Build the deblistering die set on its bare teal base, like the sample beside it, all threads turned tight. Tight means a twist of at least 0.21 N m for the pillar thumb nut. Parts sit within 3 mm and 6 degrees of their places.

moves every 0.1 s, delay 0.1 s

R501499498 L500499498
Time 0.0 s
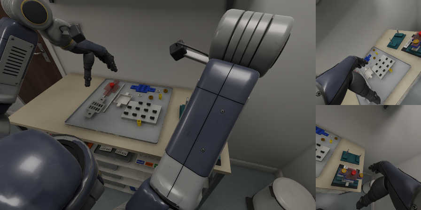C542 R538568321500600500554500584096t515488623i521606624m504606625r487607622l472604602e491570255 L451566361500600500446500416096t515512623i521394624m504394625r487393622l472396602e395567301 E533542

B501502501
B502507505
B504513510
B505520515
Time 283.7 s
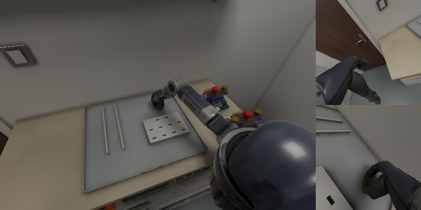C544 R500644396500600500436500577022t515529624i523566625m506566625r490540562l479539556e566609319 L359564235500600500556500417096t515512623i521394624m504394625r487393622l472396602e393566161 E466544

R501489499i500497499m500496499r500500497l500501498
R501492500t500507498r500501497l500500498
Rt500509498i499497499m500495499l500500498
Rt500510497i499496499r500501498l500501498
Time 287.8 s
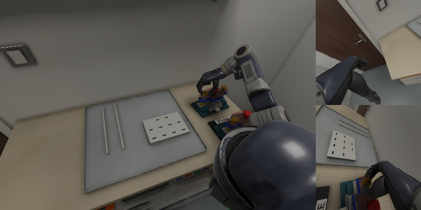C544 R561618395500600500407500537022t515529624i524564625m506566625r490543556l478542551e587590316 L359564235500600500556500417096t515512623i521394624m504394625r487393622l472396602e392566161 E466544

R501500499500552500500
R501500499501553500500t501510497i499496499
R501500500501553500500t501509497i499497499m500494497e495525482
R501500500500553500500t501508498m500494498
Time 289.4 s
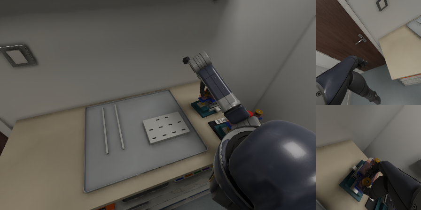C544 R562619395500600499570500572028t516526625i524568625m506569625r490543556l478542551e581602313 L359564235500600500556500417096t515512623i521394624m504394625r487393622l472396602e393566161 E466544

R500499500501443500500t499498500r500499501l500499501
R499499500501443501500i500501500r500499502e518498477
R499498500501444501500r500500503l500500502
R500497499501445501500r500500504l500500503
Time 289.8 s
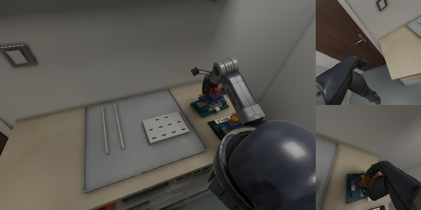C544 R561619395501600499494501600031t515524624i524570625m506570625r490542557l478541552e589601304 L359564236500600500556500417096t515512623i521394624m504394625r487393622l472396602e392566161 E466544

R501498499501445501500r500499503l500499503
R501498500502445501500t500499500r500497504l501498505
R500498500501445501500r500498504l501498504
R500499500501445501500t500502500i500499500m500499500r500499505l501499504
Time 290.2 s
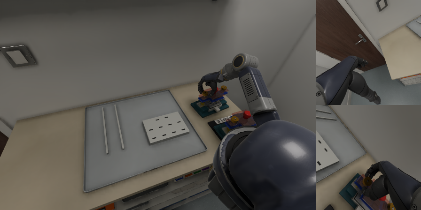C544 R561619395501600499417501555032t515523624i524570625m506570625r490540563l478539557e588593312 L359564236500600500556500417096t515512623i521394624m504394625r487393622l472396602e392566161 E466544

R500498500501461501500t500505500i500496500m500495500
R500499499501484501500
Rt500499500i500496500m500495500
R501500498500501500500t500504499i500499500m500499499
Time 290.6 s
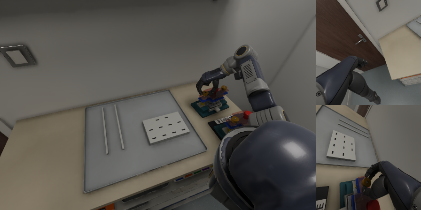C544 R561619395499600500403499523026t515526625i524567625m506566625r490540566l478539559e585588319 L359564235500600500556500417096t515512623i521394624m504394625r487393622l472396602e392566161 E466544

R501500499500517499500t501513497i499496499m500496498r500501498l501500498e509508487
R501500500500539499500t501517495i499495498m500494497r500500497
R501500499500552500500t501511497i499497499m500496498l501500497
R501499499501555501500t501511497i499496499m500494498r500500497
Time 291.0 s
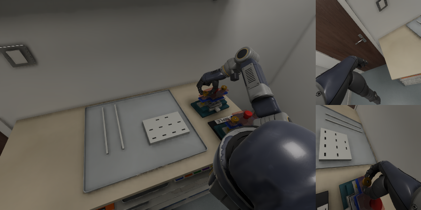C544 R561619395501600500424501566022t515529624i524566625m506567625r490540564l479539557e590595310 L359564235500600500556500417096t515512623i521394624m504394625r487393622l472396602e392566161 E466544

R500499499501554501500t501513496i499494498m499492497r500500497l501500497
R500499500500554500500t502517495i499491498m499490497e491520491
R501499500500554500500t502520494i499490497m499489496r500500497l500500498
R501499500500555500500t502522492i498489497m500488495l500500498
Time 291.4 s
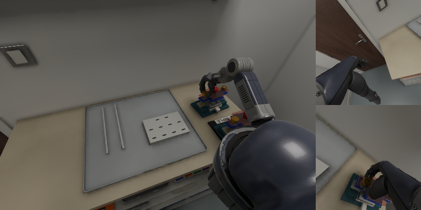C544 R561619395501600500495500600021t515529624i524565625m506566625r490540561l479539555e587604304 L359564236500600500556500417096t515512623i521394624m504394625r487393622l472396602e392566161 E466544

R501499500500555500500i498490497m500489496r500501497l500500498
R502499499500556500500t502521493m500488496l500501498e483492529
R502499499500556500500t502520494r500501498e481485534
R502499499500556500500t501518495i499491498m499489497
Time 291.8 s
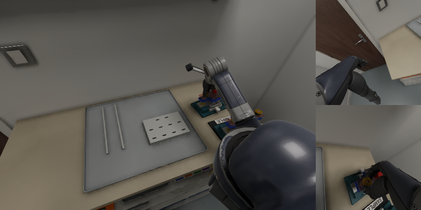C544 R561619395500600500570500571021t516529624i523565625m507566625r490541558l479540552e579602315 L359564235500600500556500417096t515512623i521394624m504394625r487393622l472396602e392566161 E466544

R502499499500541500500t500509498i500496499m500495499
R502499498500519499500t500501500i500501500m500501500r500500501l500499501
R502499498500490500500t500499500i500502500m500502500
R502499498500463500500t500498499i499504500m500504499e523506477
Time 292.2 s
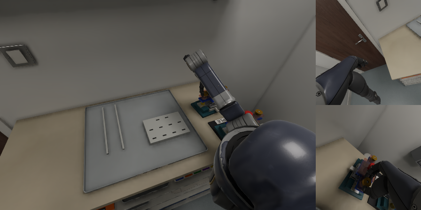C544 R561618395501600500591499542024t515528624i524566625m507566625r490541558l478540553e574600321 L359564235500600500556500417096t515512623i521394624m504394625r487393622l472396602e393566160 E466544

R502500499500448500500
R501500499500444500500i500502500m500502500e528507466
R500500499500443500500
R499499499500443501500t500499500r500500501
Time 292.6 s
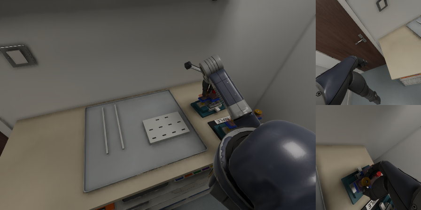C544 R561619395501600499539500592029t515526623i523569625m506570625r490541558l478539553e585603308 L359564235500600500556500417096t515512623i521394624m504394625r487393622l472396602e392566161 E466544

R499499500501444501500i500499500e515495484
R500498500502445501500
R501499499501445501500
R501498499501444501500
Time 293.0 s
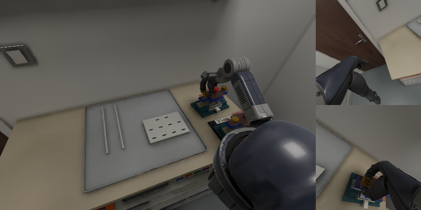C544 R561619395501600499459501591029t515525623i524569625m506569625r490541559l478539553e590599306 L359564236500600500556500417096t515512623i521394624m504394625r487393622l472396602e392566161 E466544

R500498500501444501500t500499500r500499501l501500501
R500499500501445501500
R500499500501457501500t500502501i500501500m500496500r500500507l501500506
R500499499501479501500l500500506
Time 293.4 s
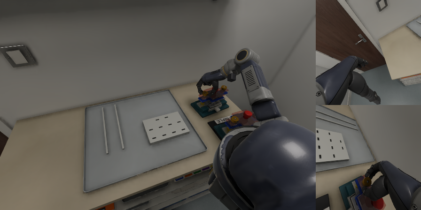C544 R561619395500600500405500533030t515524623i523568625m506569625r490540560l479539554e586588319 L359564236500600500556500417096t515512623i521394624m504394625r487393622l472396602e392566161 E466544

Rm500496500
Rt500503500i500498500m500499500
R501500499500501500500t501516495i499492498m500494497r500500498l500500498
Rt502527490i498486496m499488494r500500497
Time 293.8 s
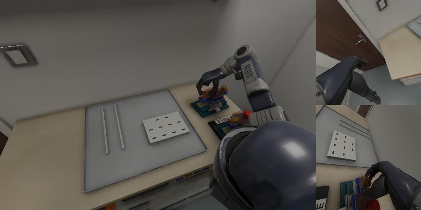C544 R561618395500600501403499523024t516528624i523567625m506566625r490540566l479539559e585587319 L359564235500600500556500417096t515512623i521394624m504394625r487393622l472396602e392566161 E466544

Rt502524491l501500497
Rt501520493i499491498m499488496r500500497l501501497
Rt501520493i499490498m500488496r500500497
R500499500500513500500i499491498l501500498e507505490
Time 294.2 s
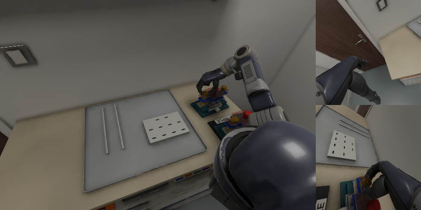C544 R561619395499600500403499523021t516530624i523565624m505565624r491540562l479540556e585588319 L359564236500600500556500417096t515512623i521394624m504394625r487393622l472396602e392566161 E466544

R500499500500535499500t500516496i500494499m500491497r500500497l500500498
R501500499500550499500t500517495l500500498
R501500499501555500500t500513496i500496499m500493497r499500497l500500498
R501500499501555501500r499501497l500501498
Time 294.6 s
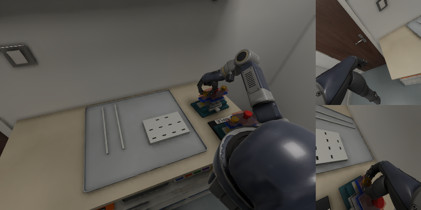C544 R561619395501600500429501570021t515529624i524565625m506566625r491540559l479540553e590598307 L359564236500600500556500417096t515512623i521394624m504394625r487393622l472396602e392566161 E466544

R501500500500554501500m500492497e492522489
R501500500500553500500t500512497
R501499500500554500500t501514496i499495498m500491497r500501499l500501499
R502499499500555500500t501515496i499494499
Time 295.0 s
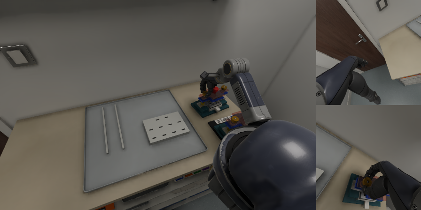C544 R561619395501600500501500600022t515529624i524565625m506566625r490541557l479541552e585605306 L359564236500600500556500417096t515512623i521394624m504394625r487393622l472396602e392566161 E466544

R502499499500556500500t501516495i499493498m499489496r500501499e483493527
R502499499500556500500t501514497i499494499m499490497r500502499e481486533
R502499499500556500500t501512497i499495499m499491497
R502499499500546500500t500506499i499497500m500495499r500501500
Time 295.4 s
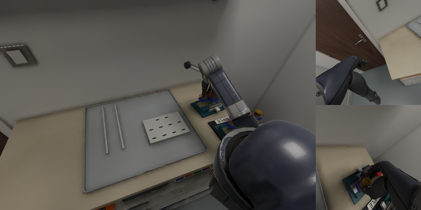C544 R561619395500600500575500567021t516529624i524565625m506565625r490543556l478542551e576601318 L359564235500600500556500417096t515512623i521394624m504394625r487393622l472396602e393566161 E466544

R502499498499524499500t500501499i500501500m501500500r500499500
R502499498499496500500t500500499i500502500m500502500e505498498
R502500498500468500500t500499500i500503500m500504500r500499500e522505480
R502500498500450500500t499498500i500503500m500504500
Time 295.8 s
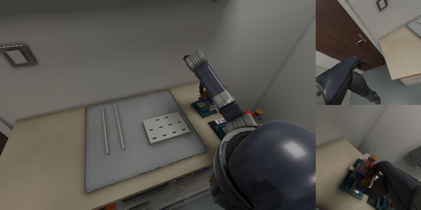C544 R562618395500600500586500551025t517526624i524566625m507566625r490542556l478542551e577601318 L359564235500600500556500417096t515512623i521394624m504394625r487393622l472396602e393566160 E466544

R501500498500444500500m500503500
R500499500500443501500e524505468
R499499500501443501500
R499499500501444501500r500500501l500500501
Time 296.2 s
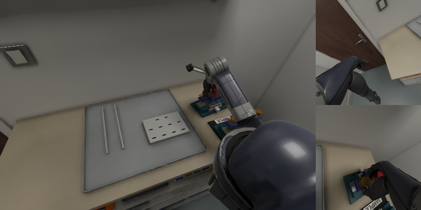C544 R561619395501600499523501597030t516525624i524569625m507570625r490542556l478542551e586603306 L359564236500600500556500417096t515512623i521394624m504394625r487393622l472396602e392566161 E466544

R500499499501445501500t500499500i500501500r500500503l500499504
R501498499502445501500r500499504e509485503
R501498500502444501500r500500503l501499503
R500498500501444501500r500500503l501498503
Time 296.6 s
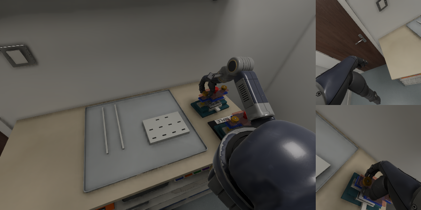C544 R562619395501600499436501577031t515524624i524570625m507570625r490541560l478541555e590597307 L359564236500600500556500417096t515512623i521394624m504394625r487393622l472396602e392566161 E466544

R499498500501444501500r500500503
R500498500501453501500t500504500i500495500m500495500r500499506l500499504
R500499499501475501500l500500503
Rm500495500
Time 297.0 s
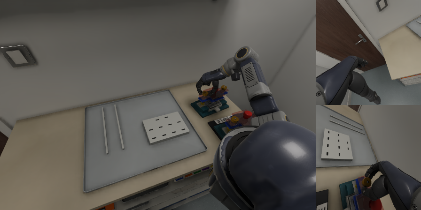C544 R561619395500600500403500525028t516525624i524568625m507568625r490541564l479539558e585588319 L359564236500600500556500417096t515512623i521394624m504394625r487393622l472396602e392566161 E466544

Rt500502500i499500500m500500499
R501500499500509500500t500511497i499497499m499496498r500500498l501500499
R501500499499530500500t502520494i499492497m499491496r500500497l501500497e511517478
R501500499500548500500t502523492i499490497m499489496
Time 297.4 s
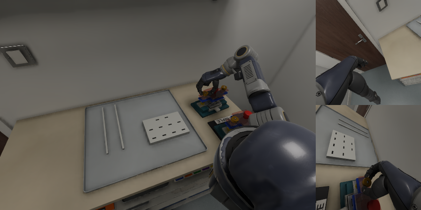C544 R561619395500600500406500533023t515528624i523565625m506566625r490541565l479539559e587591315 L359564235500600500556500417096t515512623i521394624m504394625r487393622l472396602e392566161 E466544

R501499499501555500500t502517495i499491498m500490497r500500497l501500497
R501499499500555500500r500500497l501500497e505521474
R500499500500554500500t502518494i498490497m500489496e494520487
R500499500500554500500r500500497l500500498
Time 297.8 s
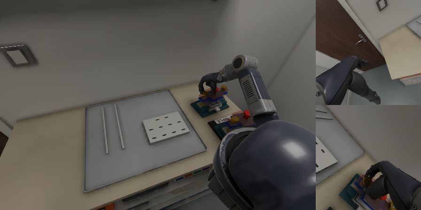C544 R561619395501600500458500591021t515529624i524565625m506566625r490540562l480539555e589602304 L359564236500600500556500417096t515512623i521394624m504394625r487393622l472396602e392566161 E466544

R501499500500554500500t502517495i498491497m499490496l500500498
R501499499500555500500t502516496i499492498m499491497r499500497
R502499499500556500500t502515496i499493498l500501498
R502499499500556500500t502514496m500492497r500501498e481489532
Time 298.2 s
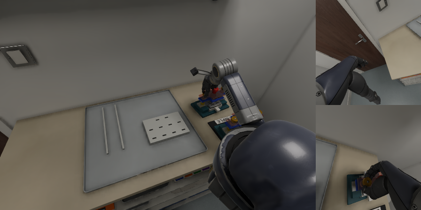C544 R561619395500600500538500593021t515529624i524565625m506566625r490540559l479539553e581605310 L359564236500600500556500417096t515512623i521394624m504394625r487393622l472396602e392566161 E466544

R502499499500556500500t501510498i499495499m500494498r500501498
R502499499500549499500t500505499i499497499m500497499r500501499
R502499499500528499500t500502500i500499500m500499500r500499501
R502499498500502500500t500500499i500501500m500501500l500500501
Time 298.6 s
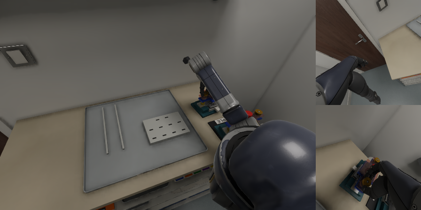C544 R561619395501600500590500543023t516528624i524565625m506566625r490541557l479540552e572600322 L359564235500600500556500417096t515512623i521394624m504394625r487393622l472396602e393566161 E466544

R502499498500474500500t500499500i500503500m500503500e518503484
R502500498500453500500t500498500i500504500m500504500
R501500499500445500500t499498500
R500500499500443500500e525506468
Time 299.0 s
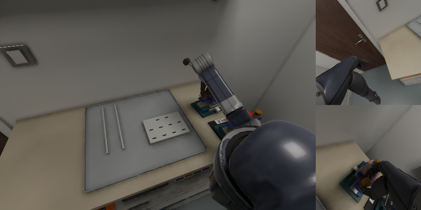C544 R562619395501600500564500577028t516525624i524568625m506569625r490540558l478540552e581603312 L359564235500600500556500417096t515512623i521394624m504394625r487393622l472396602e393566161 E466544

R499499500500443500500i500501500r500500502l500500502
R499499500501443501500t499499500r500500504l500500503
R500498500501444501500i500501500r500499504l500499503
R501498499501445501500m500501500r500500502l500500502e509486501
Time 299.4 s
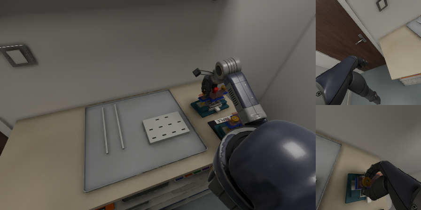C544 R561619395501600499486501599031t516524624i524570625m506570625r490540561l478540555e588602305 L359564236500600500556500417096t515512623i521394624m504394625r487393622l472396602e392565161 E466544

R500498499501445501500r500500502l500500502
R500499500501445502500r500500502
R500499500501445502500l500500502
R500498500501450501500t500505500i500495500m500495500r500501503l501499503
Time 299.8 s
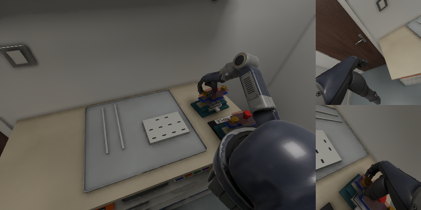C544 R561619395500600500412500548032t515524624i524570625m506571625r490539564l478540557e587593314 L359564236500600500556500417096t515512623i521394624m504394625r487393622l472396602e392566161 E466544

R500498499501470500500
R501499499501490500500i500495500m500495500
Rt500504499i499499499m500500499
Rt501511497i499496499m500497498r500500498l500501498
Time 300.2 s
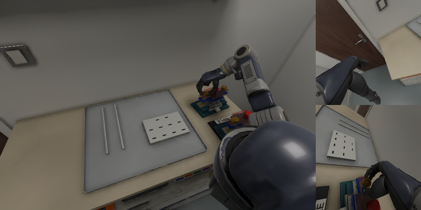C544 R561619395500600501403500523025t515526625i524566625m506566625r490540566l479539560e585588319 L359564235500600500556500417096t515512623i521394624m504394625r487393622l472396602e392566161 E466544

Rt501518494i498493497m500493496r500500497l501500497
Rt501520493i499490497m500491496
Rt501521493i499489497m500490497r500500497l501500497
Rt501519494r500500497
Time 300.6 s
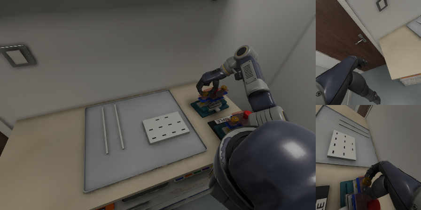C544 R561619395500600500403500523022t516529624i524565625m506566624r491540563l480539557e585588319 L359564236500600500556500417096t515512623i521394624m504394625r487393622l472396602e392566161 E466544

R499499499500505500500t500516495i499491498m500492498l500500498
R500500499500525500500i498492498r499500497l500500498e511514480
R501500499500545500500t500515496i499494499m499494498l500500498
R501500499500554500500t501516496m499493498r500500497l500501498
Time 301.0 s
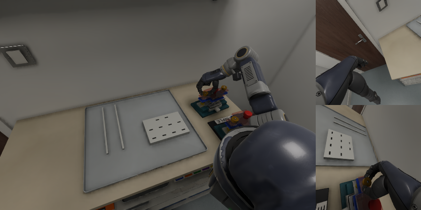C544 R561619395500600500412500547021t515529624i524564625m507566625r490540560l479539554e589594312 L359564236500600500556500417096t515512623i521394624m504394625r487393622l472396602e392566161 E466544

R501500500500556500500t502516495i499493498r500501497l500501498
R500500500500554500500t502516495m500491497e496522484
R501500500500553500500t502513496i498494498m500493497l500501499e488520495
R502500500500554500500t502512497r500501499l500501499
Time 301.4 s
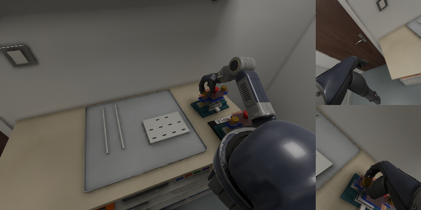C544 R561619395500600500483500599021t515529624i524565625m506566625r490541557l479541552e587604304 L359564236500600500556500417096t515512623i521394624m504394625r487393622l472396602e392566161 E466544

R502500500500555500500i499495499m500494498
R502500499500556500500r500502499l500501499e483498524
R502500499500556500500t501513496i499494498e483489531
R503500500500556500500
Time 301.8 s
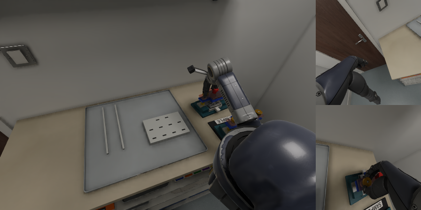C544 R561619395500600500552500585022t515529624i524565625m506566625r490542556l478542551e580603313 L359564236500600500556500417096t515512623i521394624m504394625r487393622l472396602e392566161 E466544

R502499499500552499500t500507498i499496499m500496499e473486534
R502499498500533499500t500503500i500499500m500499500
R502499498500508500500t500499500i500501500m500501500r500499500
R503499498500479500500t500499500i500503500m500503500
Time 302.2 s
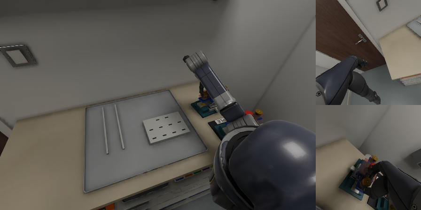C544 R561619395501600500591499541024t515527624i524565625m507566625r490543556l478542551e573600321 L359564235500600500556500417096t515512623i521394624m504394625r487393622l472396602e393566160 E466544

R502500498500456500500t500498500i500504500m500504500e525509472
R501500499500446500500i500504500
R500500500500443500500m500501500
R499499500500443501500t500498500r500499502l500500502e522502472
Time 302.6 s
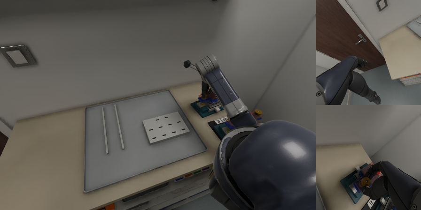C544 R561619395501600499550500587030t516525624i524569625m507570625r490542556l478542551e583604310 L359564235500600500556500417096t515512623i521394624m504394625r487393622l472396602e392566161 E466544

R499499500501443501500r500499506l501498505
R500499499501444501500m500501500r500499505l500498503
R500498499501445501500l501498505
R500497500502445501500r499501504l500500503
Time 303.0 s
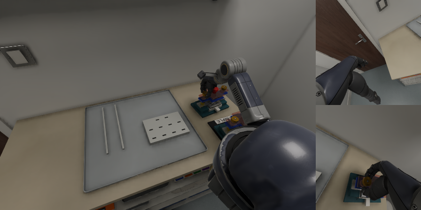C544 R561619395501600498470502595032t515524624i524570625m507570625r491541561l478540554e589601305 L359564236500600500556500417096t515512623i521394624m504394625r487393622l472396602e392566161 E466544

R500498500501445501500l500500503
R500499500501445501500l500500502
R500498500501447501500t500503500i500498500m500497500r500499503l501499502e490466535
R500498499501465501500t500505500i500496500m500495500l501499502
